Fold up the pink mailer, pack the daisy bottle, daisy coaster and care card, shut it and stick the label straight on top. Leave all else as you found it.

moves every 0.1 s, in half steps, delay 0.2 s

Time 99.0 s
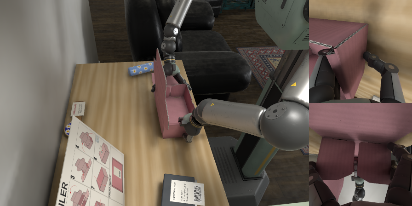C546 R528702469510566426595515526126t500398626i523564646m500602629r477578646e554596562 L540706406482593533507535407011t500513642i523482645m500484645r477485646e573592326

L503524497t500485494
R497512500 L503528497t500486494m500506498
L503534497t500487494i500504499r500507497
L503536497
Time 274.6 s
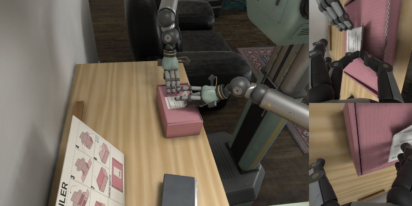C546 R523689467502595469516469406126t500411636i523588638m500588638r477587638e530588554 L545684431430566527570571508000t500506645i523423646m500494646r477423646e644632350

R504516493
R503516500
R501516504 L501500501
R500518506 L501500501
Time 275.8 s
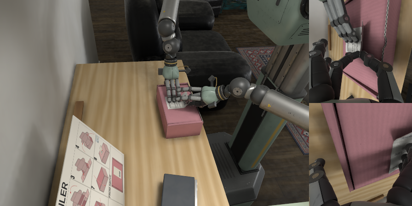C546 R524696460502595468517468407126t500411636i523593634m500593635r477593635e529594549 L546685431430566526570571508000t500506644i523423646m500494646r477423645e643632349

R503516506i500487507m500489506r500488506
Ri500486507m500489506r500488506 Lt500481489m500532478
Ri500486507m500489506r500488506 L501496501t500491495m500517491
R503520508i500486508m500488506r500488507 L499496501t500501500m500501500
R501522510i500486508m500488506r500488507 L499494501m500499500
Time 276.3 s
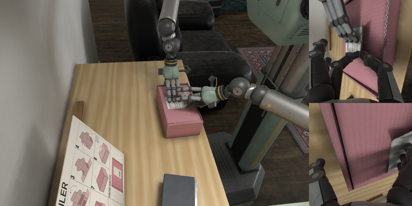C546 R524696460502594467517467407126t500411636i523591636m500590636r477590636e529594549 L546685431430566526570571508000t500506644i523423646m500494646r477423645e643632349

R501524510i500485508r500488507 L499494501
Rr500487507 Lt500500499m500499500
R503524511i500484508m500487507 L497496500t500502500i500497499m500499500r500497499
Ri500483509r500486508 Lt500506499i500494497m500495499r500494497
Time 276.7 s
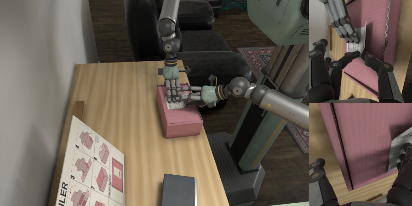C546 R524696460502594466517466407126t500411636i523591636m500590636r477590636e530594550 L545684431430566527570571508000t500508645i523423646m500492646r477423645e643632349

L499498499t500512500i500486492m500490499r500487493
Ri500482509m500486507r500485508 Lt500514500i500483490m500490500r500486492
Lt500513500m500494501r500483490
Ri500482509m500486507 Lt500510500i500488491r500487491
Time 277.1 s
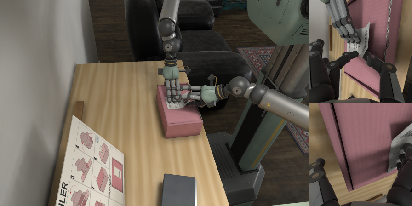C546 R524696460502594466517466408126t500411636i523590636m500590637r477590637e530594550 L545684431430566527570571508007t500512644i523417643m500488646r477417642e643632349

Ri500481509r500484507
Rm500486508r500484508 Lr500495496
Ri500481509m500485508 Lt500501501i500496496
Ri500480509 Lt500500501
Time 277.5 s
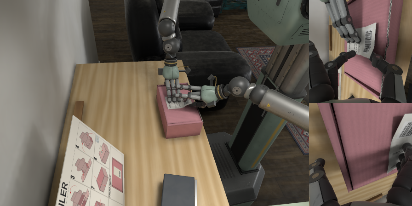C546 R524696459502594466517466408126t500411636i523590637m500589637r477589637e530594550 L545684431430566527570571508025t500525644i523401633m500482647r477400631e643632349

L499498501t500498501
Rr500484507 Lt500498501i500498498
Lt500497501
Ri500480509r500484507 Lt500497501
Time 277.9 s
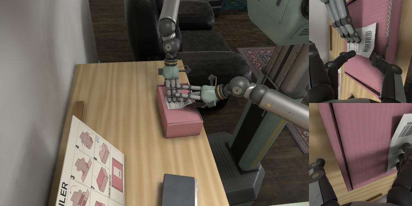C546 R524696459502594465517466408126t500411636i523589637m500588638r477588638e530594550 L545683431430566527570571508024t500524645i523402633m500482647r477397629e643632349

Lt500497501i500495496
L499500499t500498500
L504498493i500497497
L511494489t500499500i500497497
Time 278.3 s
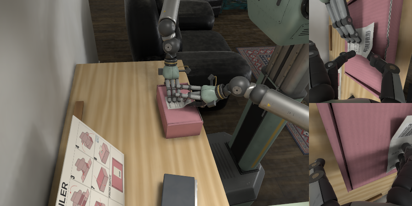C546 R524696459502594465517466408126t500411636i523588637m500588638r477588638e530594550 L545683431430566527570571508021t500520645i523401633m500482647r477397629e643632349

L517492483i500497497
L524490476i500497498
Rm500485507r500485508 L528486469t500495498
Ri500479510 L525484469t500494497i500497497
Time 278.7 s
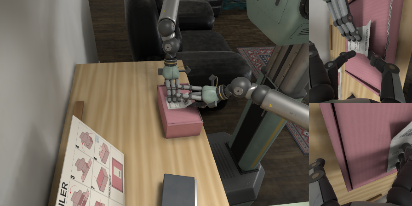C546 R524696459503594465517465408126t500411636i523589637m500588638r477588637e530594550 L545683430430566527570571508023t500523647i523401632m500482647r477397629e644631348

Rm500484507r500484508 L518486479
Lt500492496
Lt500491495
Ri500478510m500483507r500482509 Lt500491495
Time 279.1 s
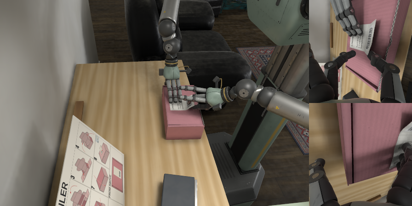C546 R525696459503594466519466408126t500411636i523589637m500589637r477589637e530594550 L549681425429565527569572509024t500524647i523398630m500482647r477397629e646627343

Lt500491495
R494526517i500477510m500483508 L506490497t500491495
R494528517r500482509 L500488500t500491496
R494530517m500483508r500481509 L497486503t500491496
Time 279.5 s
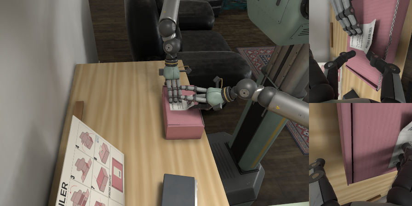C546 R525696459503594466519466408126t500411636i523589637m500588637r477589637e530594549 L549681425429566527569571508022t500521645i523397629m500482647r477397629e646627343

Ri500477510 L496486501
L497484500
Ri500476510 L497484500
Rr500480509 L499484499
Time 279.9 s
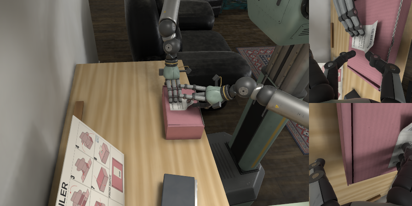C546 R525696459503594465519465408126t500411636i523589637m500588637r477589637e530594550 L548679425430566526570571508020t500519644i523397629m500482647r477397629e645627343

L503486497
Rm500483509 L506488497t500498500
Rr500480508 L504496499t500504502
L500498500t500505503
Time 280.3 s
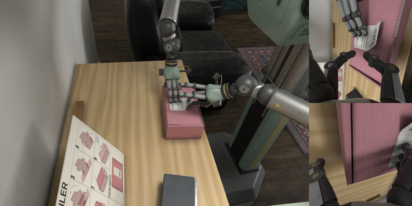C546 R525696459503594465519465408126t500411636i523588638m500588637r477589638e530594550 L548676425430566527570571508014t500514642i523397629m500482647r477397629e645627343

Rm500483508 Lt500504502
hold
hold
hold
hold
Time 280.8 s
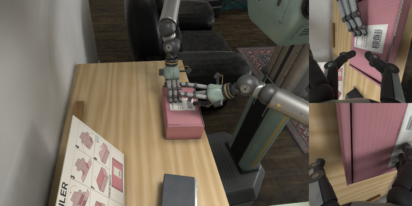C546 R525696459503593465519465408126t500411636i523588638m500588638r477588638e530594550 L548676424430566527570571508019t500519645i523397629m500482647r477397629e645626342

L496500501
L494500503
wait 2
R494524520t500498499i500479509m500484507r500485507 L500498497
R493490518t500502502i500490506m500491505r500497502 L511482480t500504500m500497500
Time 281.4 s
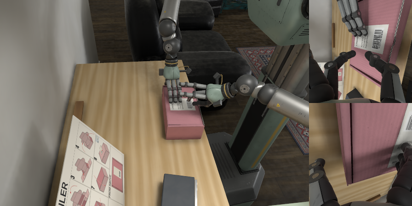C546 R525696459503593465519465408126t500411636i523588638m500588638r477588638e530594550 L548676424430566527570571508019t500519645i523397629m500482647r477397629e645626342

R492454514520500503500t500506504i500491506m500491506r500501500 L521466459t500508500m500493500
R489444489518476507500t500510507i500493505m500492506r500505498e462460453 L523456435t500511500m500490500
R486450466516452510500t500512507i500494504m500492504r500505497e452456424 L521454417t500512500m500488500
R483456458516440510500t500512506i500491503m500495503 L521458405499502501500t500512500m500488500
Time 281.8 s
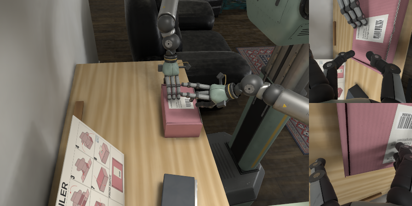C546 R523690461502596471521471407126t500413638i523579643m500580643r477586639e529592550 L550671418430566527570571508027t500523645i523397629m500478647r477397629e646621337

R480460458514438508500t500511504i500495502m500494502 L517464404497502503500t500513500m500488500
R480468460511438508500i500496501m500496501 L514472401493502507500t500513500m500488500
R480480463511438508500t500497499m500497501r500498501 L514480401489502511500
R480492463511438508500t500502501i500494502m500495502r500494503 L511486398486502514500
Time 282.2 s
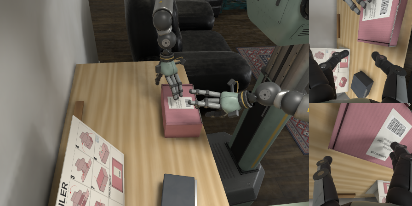C546 R519681451506598483562483424126t500426644i523572647m500573647r477589637e519582533 L554662397429565526569572506054t500537645i523397629m500464647r477397629e646593318

R482502462508438508500t500494498i500499500m500499500r500497502 L510492397483504514500
R480508460508436508500t500500501r500495504e493480411 L511496393480504517500
R479510462510438510500t500503500i500501499r500494505 L510498402483504517500
R482510462510438510500r500490506 L508498441489502511500
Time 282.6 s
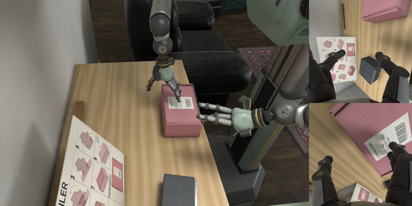C546 R515679444506600492589491455126t500425645i523569648m500569648r477585639e516577515 L556659376424561522562578497068t500544645i523397629m500458647r477397629e642566311

R483512466508444508500r500489506 L506498483
R490520482506466506500t500502501i500499500m500499500r500499500
R499526499t500511504i500494502m500494502r500497501
R501528504499498501500t500500501i500501500m500500499r500501500
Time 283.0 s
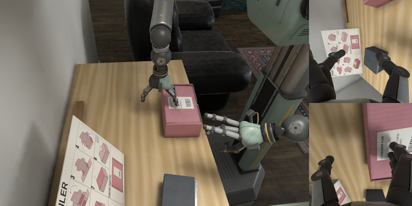C546 R510682434500600502600500503124t500428645i523570647m500570647r477576645e516574497 L557659362420556519556582489068t500544645i523397629m500458647r477397629e639558311

R503524503t500499499m500501499r500498501
R504520504r500497502
R506518503 L500500500
hold
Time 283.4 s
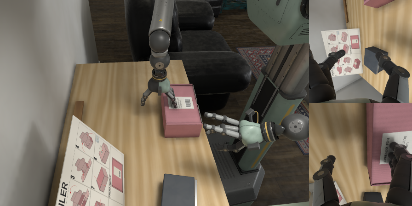C546 R509686434502600502600498506122t500430646i523570647m500571646r477576645e517576495 L557658363420557518556582490068t500544645i523397629m500458647r477397629e640558311

Rm500499501r500495501
R507514504499502507500
hold
Rr500495501 L503498503
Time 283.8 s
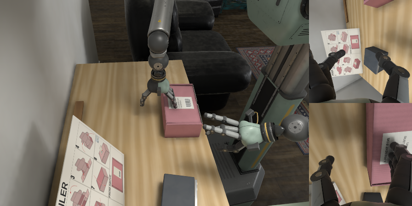C546 R509686434503600503600497506124t500429645i523571646m500571646r477576646e517577494 L557659362420557519556582490068t500544645i523397629m500458647r477397629e640558311

Ri500499500 L506498503
Rr500495501
Rm500498501r500494502
hold
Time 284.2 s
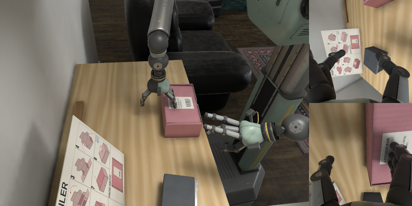C546 R510686434503600502600496506124t500429645i523571646m500571646r477573645e517577494 L558659363420557519556582490068t500544645i523397629m500458647r477397629e640558311

Ri500499501r500494502
hold
R506510503r500493503
R506496503m500497502
R504480504
R496482513r500494502
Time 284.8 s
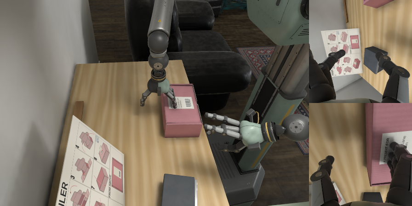C546 R510686434503600502600496506124t500429645i523570647m500571646r477572646e517577494 L558659363420557519556582490068t500544645i523397629m500458647r477397629e640558311

R490494521m500501500r500500499
R493508518m500501499r500503499
R499516507
R500522503m500501499r500503499
